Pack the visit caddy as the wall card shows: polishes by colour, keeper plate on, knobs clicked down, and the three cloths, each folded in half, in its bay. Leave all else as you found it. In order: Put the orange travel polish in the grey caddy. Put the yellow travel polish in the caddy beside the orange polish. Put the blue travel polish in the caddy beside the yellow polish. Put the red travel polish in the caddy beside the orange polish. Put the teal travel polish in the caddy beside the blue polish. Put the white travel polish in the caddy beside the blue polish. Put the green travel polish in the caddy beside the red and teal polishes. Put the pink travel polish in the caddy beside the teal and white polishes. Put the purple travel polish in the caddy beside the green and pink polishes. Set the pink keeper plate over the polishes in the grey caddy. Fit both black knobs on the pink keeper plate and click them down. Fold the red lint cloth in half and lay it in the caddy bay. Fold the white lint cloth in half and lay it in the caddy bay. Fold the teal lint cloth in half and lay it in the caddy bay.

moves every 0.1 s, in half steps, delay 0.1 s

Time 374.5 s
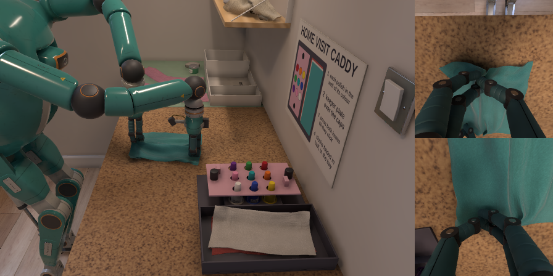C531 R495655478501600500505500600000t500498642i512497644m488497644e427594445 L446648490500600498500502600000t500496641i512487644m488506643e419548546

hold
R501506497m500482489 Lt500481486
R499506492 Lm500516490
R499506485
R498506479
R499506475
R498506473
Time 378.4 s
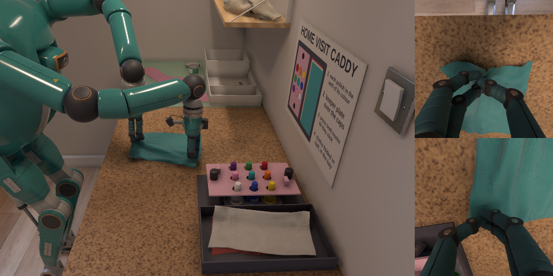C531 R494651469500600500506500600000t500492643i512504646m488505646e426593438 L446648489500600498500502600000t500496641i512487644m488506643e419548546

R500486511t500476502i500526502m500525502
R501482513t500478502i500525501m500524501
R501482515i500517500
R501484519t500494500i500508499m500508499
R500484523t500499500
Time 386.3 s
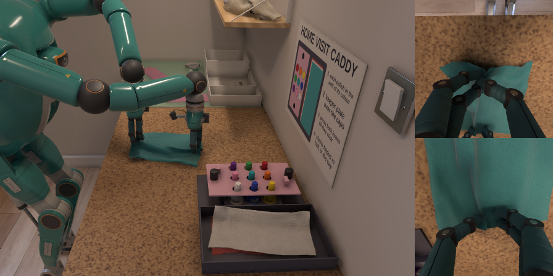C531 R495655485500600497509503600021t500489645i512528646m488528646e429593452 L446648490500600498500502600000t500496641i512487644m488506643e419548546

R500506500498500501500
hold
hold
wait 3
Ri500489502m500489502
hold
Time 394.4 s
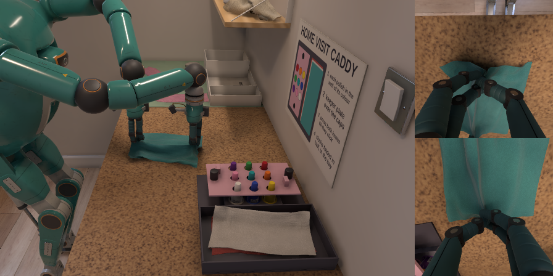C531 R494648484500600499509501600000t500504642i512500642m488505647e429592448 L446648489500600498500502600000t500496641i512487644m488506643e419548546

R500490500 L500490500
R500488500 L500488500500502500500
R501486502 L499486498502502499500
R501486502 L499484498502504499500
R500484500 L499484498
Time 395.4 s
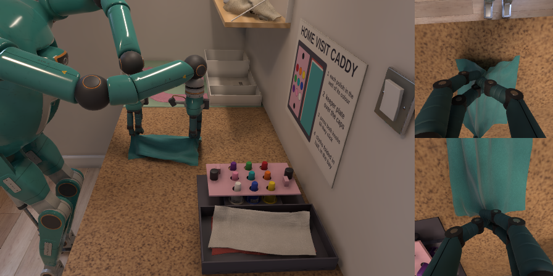C531 R494640484500600499508501600000t500504642i512500642m488505647e430588448 L446640489500600499505501600000t500496641i512487644m488506643e418543547

R500484500 L499484498
R500486500 L500484500500502500500
R501486502 L501486502500502500500
R500488500 L500488500500504500500
R500490500 L500490500
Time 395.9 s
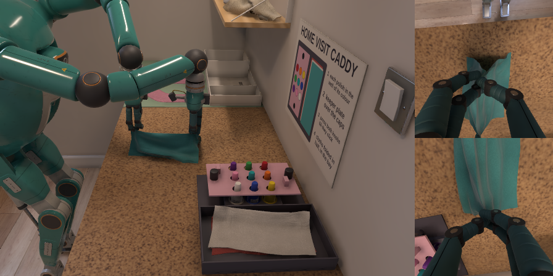C531 R494636484499600500508500600000t500504642i512500642m488505647e430586448 L446636489500600500508500600000t500496641i512487644m488506643e417541548

R500492500 L500492500
hold
hold
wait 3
R500494500502500499500 L499494498
R500488500 L499488498
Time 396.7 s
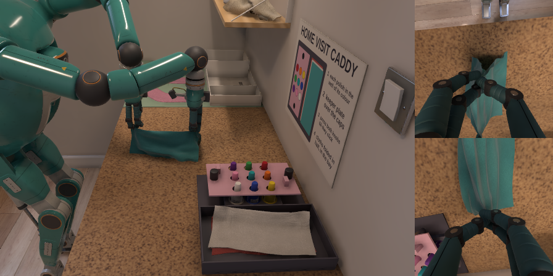C531 R495635484500600500508500600000t500504642i512500642m488505647e431586448 L446635489500600500508500600000t500496641i512487644m488506643e417540548

R499484498501500497500 L500484500
R500484500 L498484501499500498500
R500482500 L500480500
R500478500499498498500 L502478499497498499500
R502478499501498497500 L502478499
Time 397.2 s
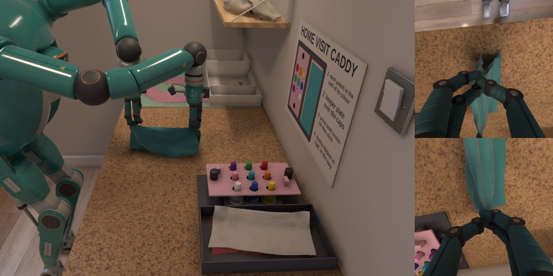C531 R494630484501600500508499600000t500504642i512500642m488505647e431584446 L446630489501600499508501600000t500496641i512487644m488506643e416536549

R502476499 L502478499
R502474499501498497500 L501476497499498498500
R504474499 L503474497
R503476497501498497500 L503476497497498499500
R504478499 L503476497
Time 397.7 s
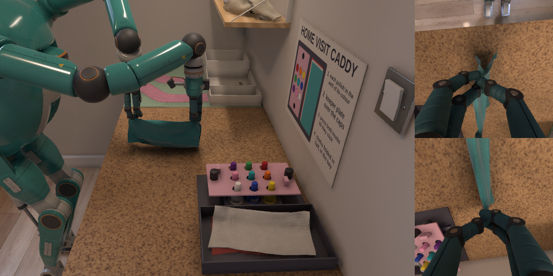C531 R495623483504600502506498600000t500504642i512500642m488505647e431581445 L447623488502600497506503600000t500496641i512487644m488506643e415533550

R504478499501498497500 L503476497497498499500
R504476499501498497500 L505476496
R505476496501498497500 L505478496497498499500
R507478495502498495500 L507478495497498497500
R507480495502498495500 L508480493495498498500
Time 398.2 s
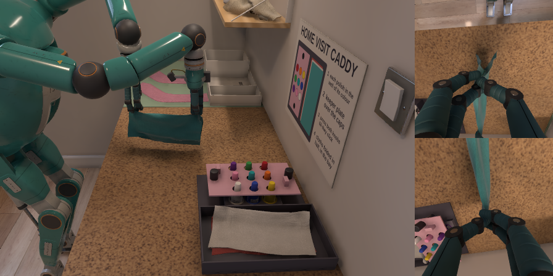C531 R497617483507600503504497600000t500504642i512500642m488505647e431579444 L448617487504600495505505600000t500496641i512487644m488506643e414530551

R509480495500496496500 L510480492495496498500
R511478496500496496500 L511480489
R512480493502498495500 L513478489497498497500
R514480491502498495500 L514480486495498498500
R515482490500496496500 L516480485495496498500
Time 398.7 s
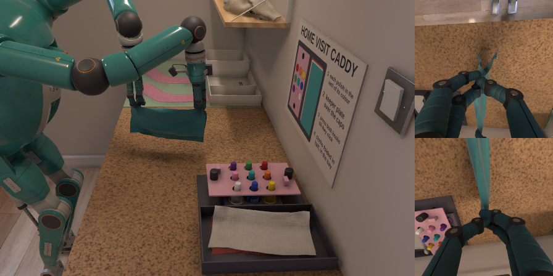C531 R500612481511599505501495600000t500504642i512500642m488505647e432576443 L452612484506599491502509600000t500496641i512487644m488506643e414528551

R518482491500496496500 L516484485495496498500
R518484491 L518484485497496497500
R517484489502498495500 L520484484497498497500
R517486489 L517486483497498497500
R518486487500498496500 L519488482496498500500
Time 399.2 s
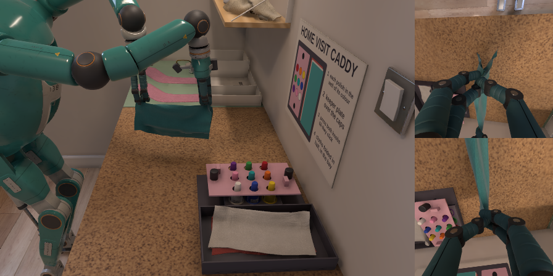C531 R504608479514599506499494600000t500504642i512500642m488505647e432572444 L456608480508599488500512599000t500496641i512487644m488506643e414530549

R520486490500496496500 L519488482496498500500
R520490490500496496500 L518488485497496497500
R517490489501498497500 L517490483497496497500
R517490489501498497500 L518490485
R518492491500498496500 L516494485497498499500
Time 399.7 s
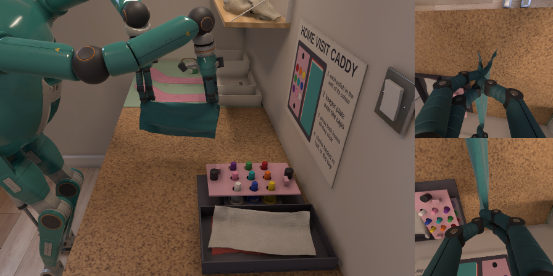C531 R510604475517598508496493600000t500504642i512500642m488505647e433568446 L461604475510598485497515599000t500496641i512487644m488506643e413534544

R516496492500498496500 L516494485
R512494493 L514494486497498499500
R512494493501500497500 L512496487
R510496494 L512496491497500499500
L507498495
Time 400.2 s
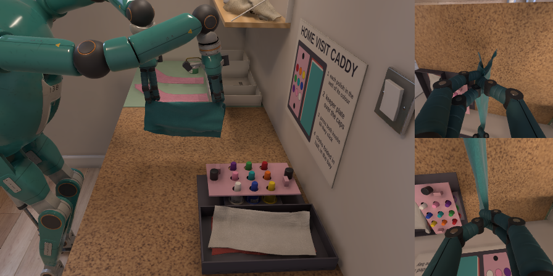C531 R513603474519598508495493600000t500504642i512500642m488505647e433566448 L465603472511598483496517598000t500496641i512487644m488506643e413538540

R502500499500498500500
hold
hold
hold
L500500500
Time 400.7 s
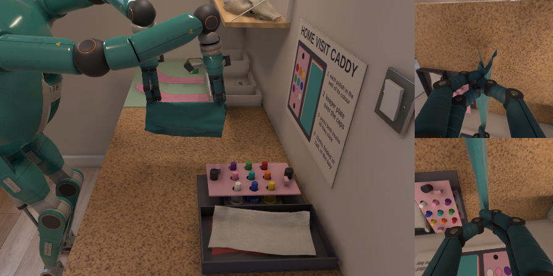C531 R514603473519598509494493600000t500504642i512500642m488505647e433566448 L465603472511598483496518598000t500496641i512487644m488506643e413539540

hold
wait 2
R500498500
R500496500 L500498500
R500492500 L500494500
R500486500 L500490500
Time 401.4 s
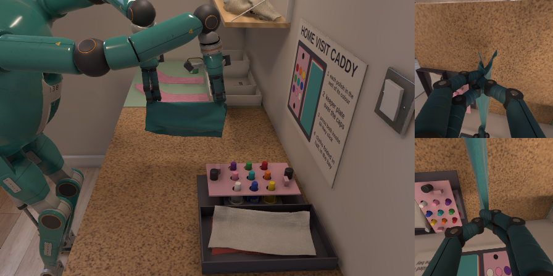C531 R513603473519598508494493600000t500504642i512500642m488505647e433565449 L465603472511598483496518598000t500496641i512487644m488506643e413538540

R500480500 L500488500
R501478502 L500488500
R500480500 L500488500
R500484500 L500490500
R500488500 L500494500
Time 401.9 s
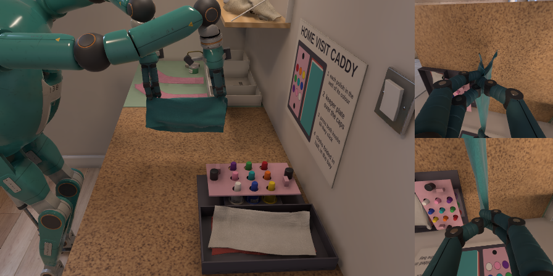C531 R514597473519598509494493600000t500504642i512500642m488505647e434562450 L465599472511598483496518598000t500496641i512487644m488506643e412537540

hold
hold
hold
hold
hold
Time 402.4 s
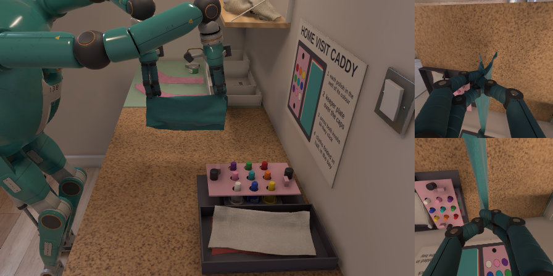C531 R514596473519598508494493600000t500504642i512500642m488505647e434562450 L465599472511598483496518598000t500496641i512487644m488506643e412537540

B501497500
B503494500
L501500497 B505490500
B506487500
B507484500
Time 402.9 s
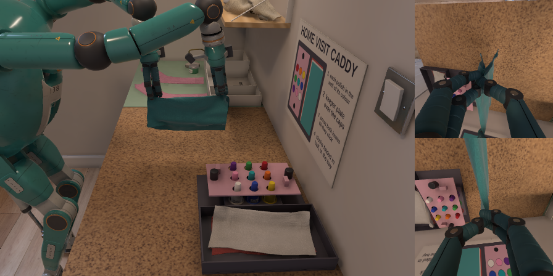C531 R516597470519598508494493600000t500504642i512500642m488505647e436562446 L467599468511598483496518598000t500496641i512487644m488506643e414537536

B508481500
B509478500
B511475500
B512473500
B513471500
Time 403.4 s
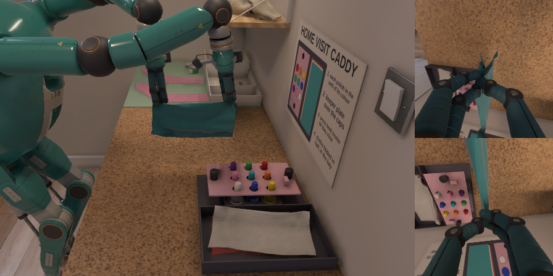C531 R522597456519598508494493600000t500504642i512500642m488505647e441562434 L474599455511598483496518598000t500496641i512487644m488506643e420537524

B514469500
B515466500
B516464500
B516463500
B516463500
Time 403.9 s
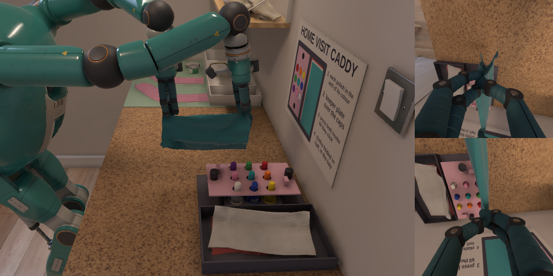C531 R531597440519598508494493600000t500504642i512500642m488505647e451562417 L482599438511598483496518598000t500496641i512487644m488506643e429537506

B517462500
B517461500
B518460500
B518460500
B518460500
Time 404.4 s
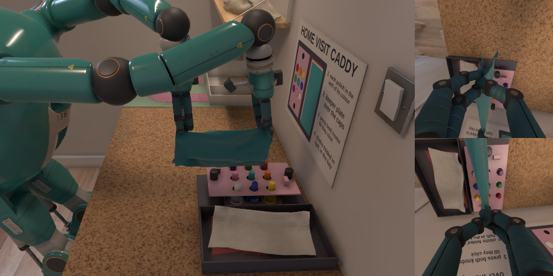C531 R541597419519598509494493600000t500504642i512500642m488505647e461562396 L493599418511598483496518598000t500496641i512487644m488506643e440537486

B517461500
B516462500
B516463500
B516464500
B516466500
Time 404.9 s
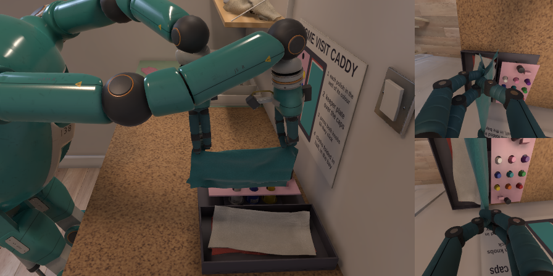C531 R551596399519598509494493600000t500504642i512500642m488505647e471562376 L503599398511598483496518598000t500496641i512487644m488506643e450537466

B515467500
B513469500
B512472500
B511474500
B510477500
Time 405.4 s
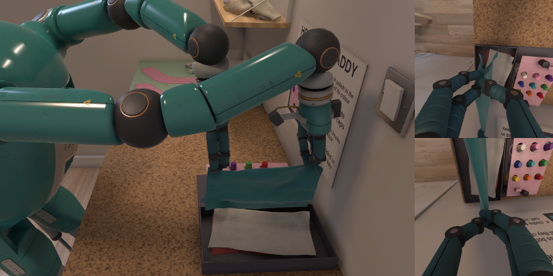C531 R559596384519598509494492600000t500504642i512500642m488505647e479562361 L511599382511598483496518598000t500496641i512487644m488506643e458537450

B509479501
B508482500
B507486500
B506489500
B504492500
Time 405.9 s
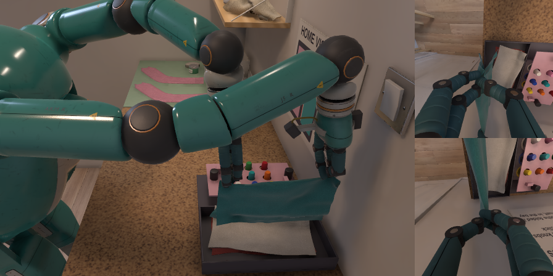C531 R564597375519598509494493600000t500504642i512500642m488505647e484562352 L516599373511598483496518598000t500496641i512487644m488506643e462537442

B502495500
hold
hold
hold
L500500500
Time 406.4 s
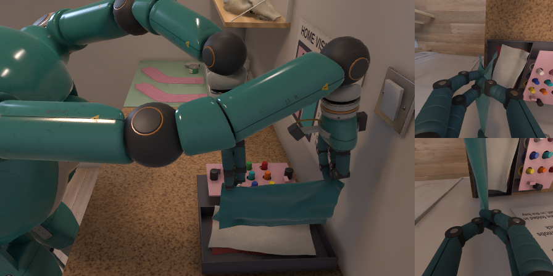C531 R564596374519598508494493600000t500504642i512500642m488505647e485562351 L516599372511598483496518598000t500496641i512487644m488506643e463537440

hold
hold
hold
hold
hold
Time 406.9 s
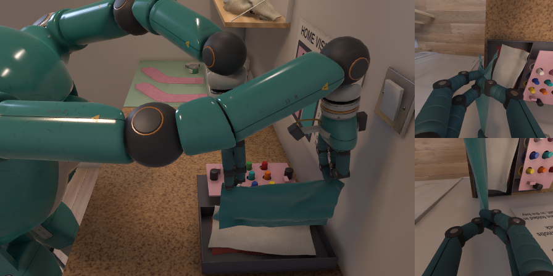C531 R565596374519598508494493600000t500504642i512500642m488505647e485562351 L516599372511598483496518598000t500496641i512487644m488506643e463537440

hold
hold
hold
hold
hold
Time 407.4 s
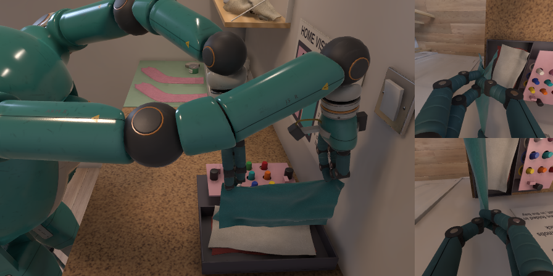C531 R565596374519598508494493600000t500504642i512500642m488505647e485562351 L516599372511598483496518598000t500496641i512487644m488506643e463537440

hold
hold
hold
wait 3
R499504498 L501504497
R500506496 L500508494
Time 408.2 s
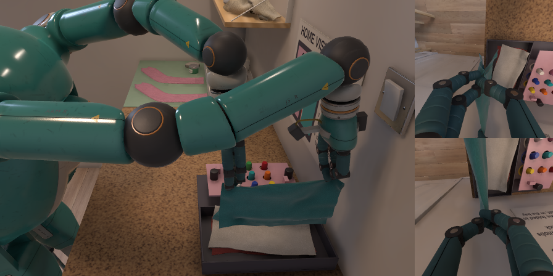C531 R565597374519598508494493600000t500504642i512500642m488505647e485562350 L516599372511598483496518598000t500496641i512487644m488506643e463538440

R502510493 L499510492
R502510493 L501510491
R500512494 L503512490
R500512494 L500516489
R501516491 L499518487
